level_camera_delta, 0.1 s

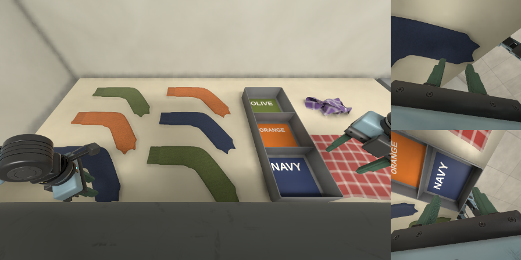R 399 347 162, 0 100 -1, 58 0 -82, 65. L -327 465 121, 0 100 0, 56 0 -83, 41. Base. Head 0 54. Camera 1347, 0 81 59, 100 0 0

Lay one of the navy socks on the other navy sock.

R500500500500500500500 L511537495501500500500 B500500500
